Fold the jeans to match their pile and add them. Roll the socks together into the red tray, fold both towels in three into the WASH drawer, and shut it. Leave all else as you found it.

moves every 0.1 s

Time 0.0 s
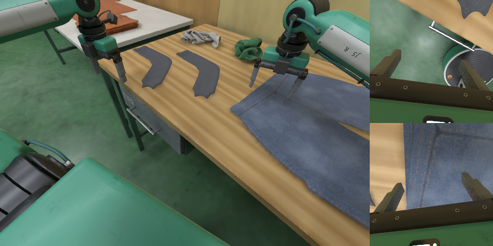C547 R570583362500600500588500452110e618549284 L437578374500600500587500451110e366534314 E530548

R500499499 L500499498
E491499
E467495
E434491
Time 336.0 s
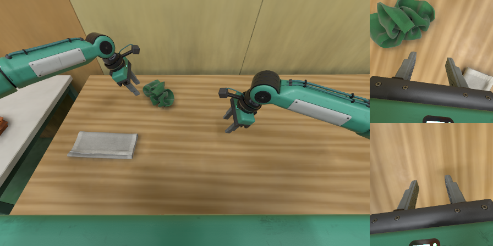C552 R542625346474596513498486599050e640579299 L450618391533594513516508402056e373559309 E500552

R521485508 L493510542500497499500
R520485508 L494512538500497499500
R517488505 L495511529
R512491503 L497508521
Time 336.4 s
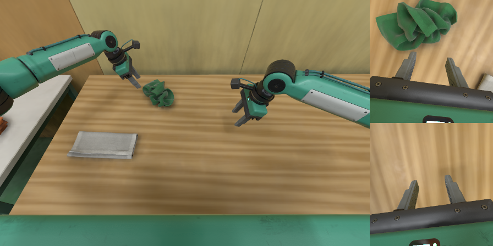C552 R549619349473595513498486599050e643575294 L447623406534593513519507402056e382563316 E500552

R507495502 L498505511501499500500
R502498500
hold
L500499498500500500500
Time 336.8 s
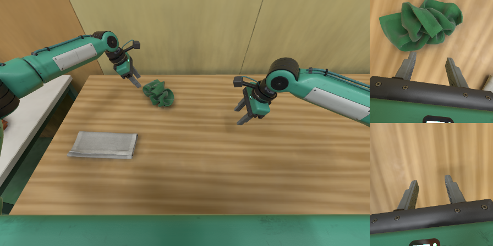C552 R550619350473595513498486599050e644575294 L447624408534593514519508402056e384565318 E500552

L501499499500500500510
L506501501499500500500
L511504504499499500500
L515507505498499501500e520500512
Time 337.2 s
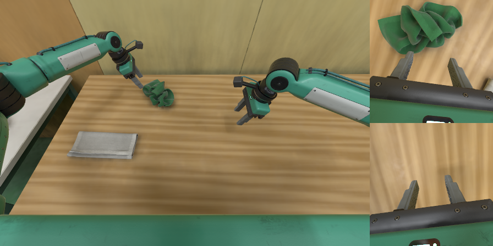C552 R550619350474596513498486599050e644575294 L450625409534593513520506402066e387565319 E500552

L518509506497498501500
L519511506497498501500
L518515505497498501500
L515517504497499502500
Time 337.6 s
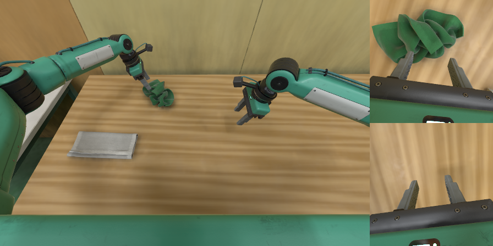C552 R550619350473596513498486599050e644575294 L457630412532594509522502403066e395566324 E500552

L513519502497499502500
L511521500
L508521499
L505520499
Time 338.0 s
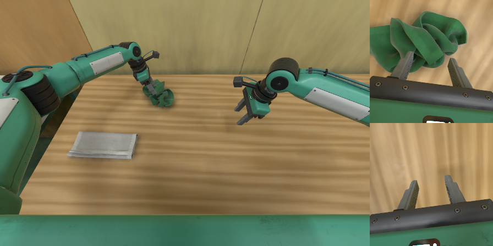C552 R550619350473595513498486599050e644575294 L462640413531595507523500403066e402571326 E500552

L504519499
L503515499
L501511499
L500505499e506502501
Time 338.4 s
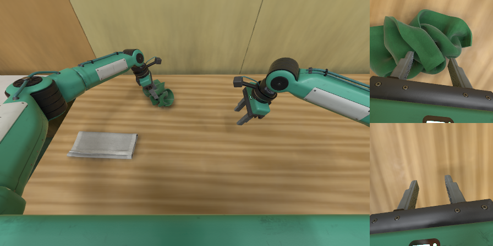C552 R550619350473595513498486599050e644575294 L463646413531595507523500403066e405575327 E500552

Le505499502
hold
hold
hold
L499499499500500500460
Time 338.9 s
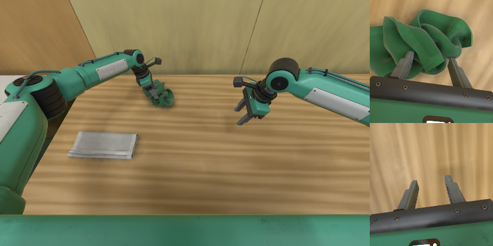C552 R550619350473595513498486599050e644575294 L463646413531595507523500403066e405574327 E500552

L499499499500500500460
L500499498500500500460
L500499498500500500490
L499499499500500500491
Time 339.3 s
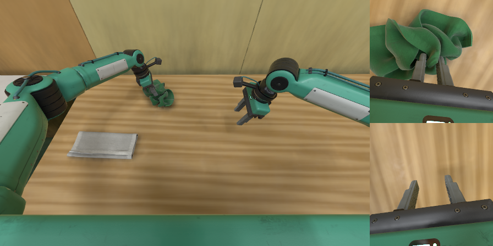C552 R550619350473595513498486599050e644575294 L463646413531595507523500403027e405574327 E500552

L499499499500500500490
L500499499500500500493
L500499498500500500492
L499499498500500499493
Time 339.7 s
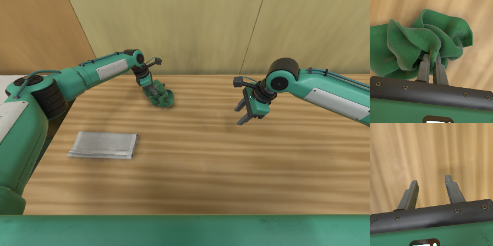C552 R550619350473595513498486599050e644575294 L463646413530595507523499403008e405575327 E500552

L499499499
hold
hold
hold
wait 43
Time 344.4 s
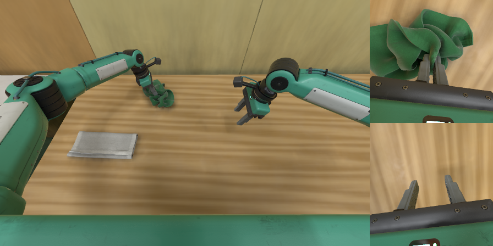C552 R550619350473595513498486599050e644575294 L463647413531595507523499403007e405575327 E500552

L500489498
L500478498
L501466497
L502462494
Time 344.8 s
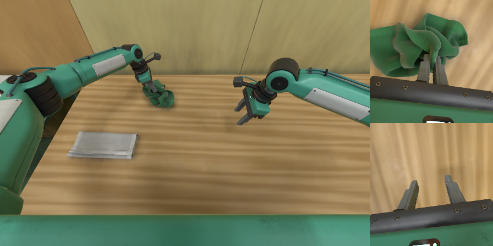C552 R550619350473595513498486599050e644575294 L463639412531595507523499403007e403571326 E500552

L503459493501500500500e492478499
L503460491e492477499
L504461488502501500500
L506463483502502500500
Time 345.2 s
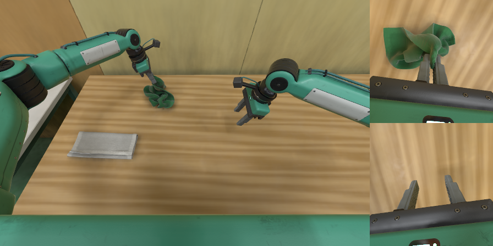C552 R550619350473596513498486599050e644575294 L465623409531595508523501403007e398562325 E500552

L507465480503503500500
L509467477503503500500
L509469475503502500500
Re498501502 L509469473503502500500e488483493
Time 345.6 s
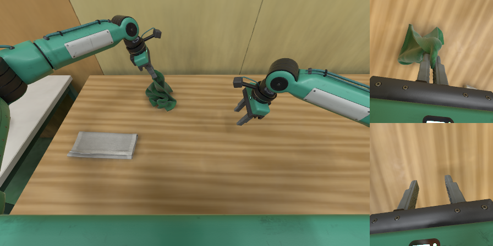C552 R550619350473595513498486599050e644575294 L468611401531594511519505402007e391556322 E500552

L510471472503503500500
L510472471503503500500
L510474470502503501500
L510473469502504501500
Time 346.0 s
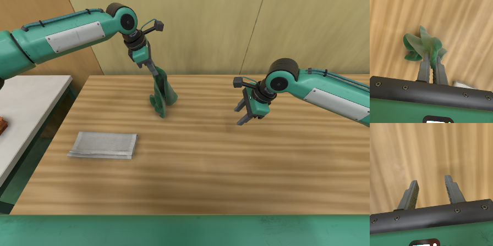C552 R550619350473595513498486599050e644575294 L472599390531594515516510402007e385549319 E500552

L510476468502504500500e493487494
L510477468503504500500
L510480469502504501500
L509483472502503501500
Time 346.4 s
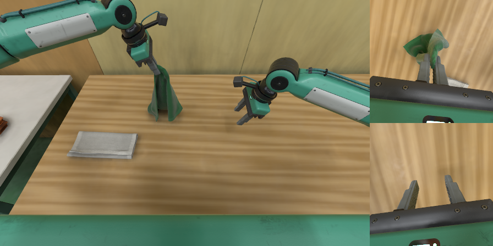C552 R550619350473596513498486599050e644575294 L477589377531594517510514402007e382544316 E500552

L507487477502502500500
L505491482501502500500
L502495490
hold
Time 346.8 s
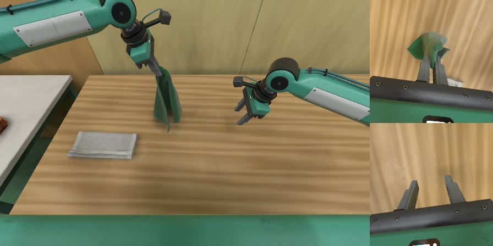C552 R550619350473595513498486599050e644575294 L480584368530594518507516402007e381542315 E500552

hold
L500499499
hold
hold
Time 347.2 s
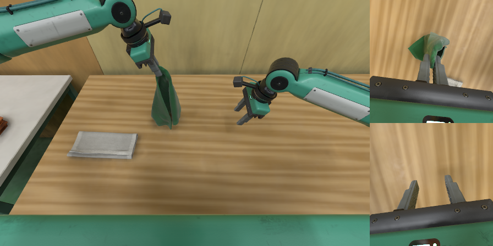C552 R550619350473596513498486599050e644575294 L480584368530594517507516402007e381542315 E500552

R495501499499500504520 L499495498
R489502500498500509500 L499490497501501499500
R484504501497499514500 L500485497
R481505500497499517500 L500483497501500499500e501491499
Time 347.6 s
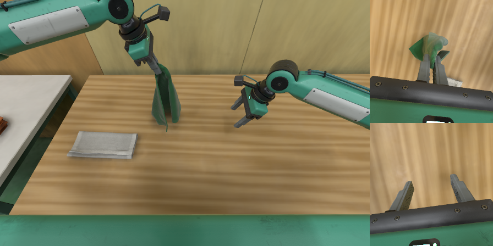C552 R546620350463592510499489599070e644577293 L480581368531593518507516402007e381541314 E500552

R480505500497499518500 L500482497501500499500
R480505500497499518500 L500482496501500499500
R479504501496499518500 L499482496501500499500
R479504501496499518500 L499482497501500499500
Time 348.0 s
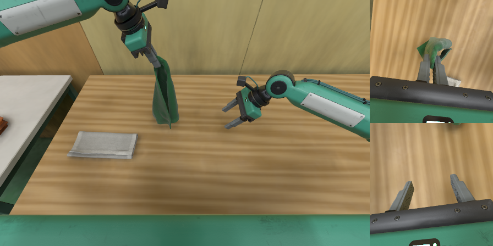C552 R539622350443582505500493600070e644584290 L480575367532593519507517402007e380537313 E500552

R482503501497500517500 L499484497501500499500
R484503501497500515500 L500485496501500499500
R487502500498499512500 L500487496501500499500
R490501500499499509500e496509500 L500490498
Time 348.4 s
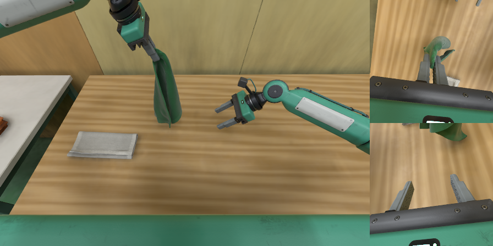C552 R531624351424565500499499600070e643590289 L480568366534592520507519402007e380535313 E500552

R494500499499500505500e498503501 L499495499
hold
hold
R500499499
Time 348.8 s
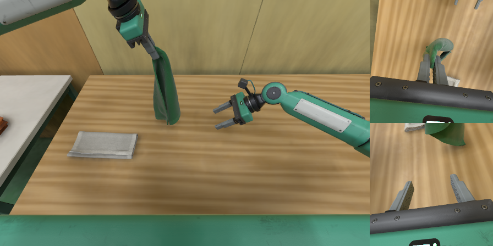C552 R530624351421562499500500600070e642591289 L480567366534592520507519402007e380535312 E500552

hold
hold
hold
hold
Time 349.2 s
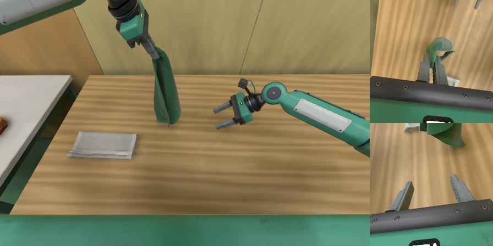C552 R530624351421562499499500600070e642591289 L480567366534592520507519402007e380535312 E500552

hold
hold
hold
hold
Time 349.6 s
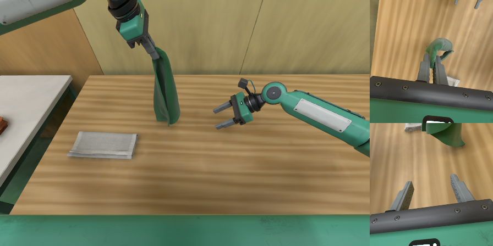C552 R530624351421562499499500600070e642591289 L480567366534592520507519402007e380535312 E500552

hold
hold
hold
hold
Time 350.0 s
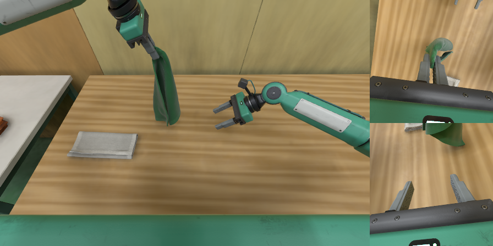C552 R530624351421562499499500600070e642591289 L480567366534592520507519402007e380535312 E500552

hold
hold
hold
hold
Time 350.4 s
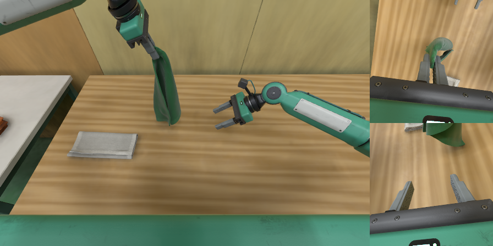C552 R530624351421562499499500600070e642591289 L480567366534592520507519402007e380535312 E500552

hold
hold
hold
hold
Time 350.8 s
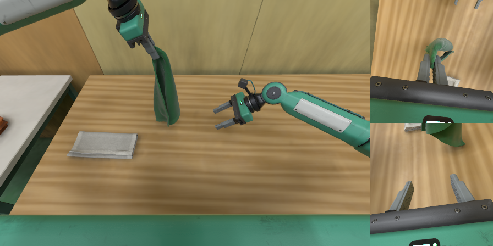C552 R530624351421562499499500600070e642591289 L480567366534592520507519402007e380535312 E500552

hold
hold
hold
hold
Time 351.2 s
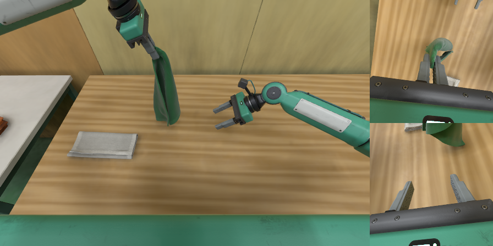C552 R530624351421562499499500600070e642591289 L480567366534592520507519402007e380535312 E500552

hold
hold
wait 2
R495497493501503502460
R489494487501507504500
